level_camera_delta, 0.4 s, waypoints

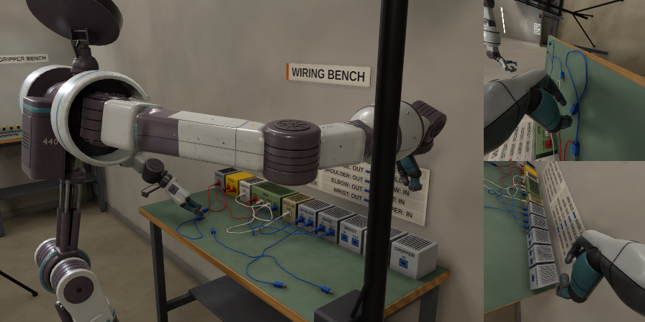R 488 435 1234, 20 98 -1, 4 0 100, 14, tips 24 34 133, 26 83 136, 9 55 93. L -199 700 1737, 62 71 33, -49 2 87, 14, tips 21 -34 153, 23 -82 155, 9 -55 93. Base. Camera 739, 0 27 96, 100 2 0

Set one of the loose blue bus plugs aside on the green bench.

R500500500500500500499t500499500i499499500m500500500 L504507499500500500497t500496499i500503499m500500500
